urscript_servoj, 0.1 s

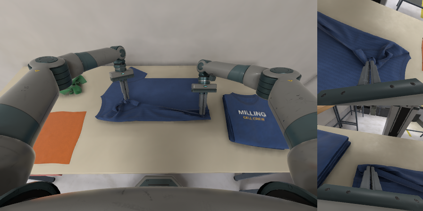R joints 72 27 -100 60 109 -104 33, 536 -254 835, -70 0 -71, 0 100 0, 4. L joints 76 21 -98 52 106 -92 62, 642 200 844, -46 -8 -88, -49 85 18, 5. Torso joints 777. Base. Head 0 55. Camera 130 0 1491, 57 0 -82, 0 -100 0
servoj([1.2482, 0.4760, -1.7384, 1.0512, 1.9022, -1.8065, 0.5803]) # right
rq_move(248) # right
servoj([1.3220, 0.3662, -1.7149, 0.9024, 1.8445, -1.6137, 1.0799]) # left
rq_move(244) # left
set_torso([0.777])
set_base([0.000, 0.000, 0.0000])
set_head([0.0007, 0.9594])

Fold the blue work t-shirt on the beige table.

servoj([1.2818, 0.5560, -1.7263, 1.2314, 1.8749, -1.7482, 0.6675]) # right
rq_move(255) # right
servoj([1.3602, 0.4412, -1.6996, 1.0962, 1.8550, -1.6199, 1.2012]) # left
rq_move(241) # left
